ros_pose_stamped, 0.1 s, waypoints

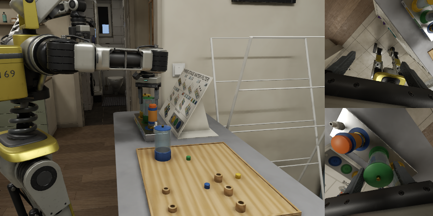R 511 -73 133, 0 -1 -100, -38 93 -1, 68. L 320 180 361, 0 0 -100, 0 -100 0, 110. Base. Camera -294 -958 414, 69 68 -25, 70 -71 0
right_pose: {position: {x: 0.5112, y: -0.0734, z: 0.1333}, orientation: {x: -0.193, y: 0.981, z: -0.003, w: 0.001}}
right_gripper: {position: 0.0682}
left_pose: {position: {x: 0.3202, y: 0.1796, z: 0.3609}, orientation: {x: 1.000, y: 0.000, z: 0.000, w: 0.000}}
left_gripper: {position: 0.1100}
base: {forward: 0.0000, left: 0.0000, turn_left: 0.000}

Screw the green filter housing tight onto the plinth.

right_pose: {position: {x: 0.5109, y: -0.0732, z: 0.1340}, orientation: {x: -0.320, y: 0.947, z: -0.003, w: 0.001}}
right_gripper: {position: 0.0502}
left_pose: {position: {x: 0.3214, y: 0.1796, z: 0.3608}, orientation: {x: 1.000, y: 0.000, z: 0.000, w: 0.000}}
base: {forward: 0.0003, left: -0.0001, turn_left: 0.000}
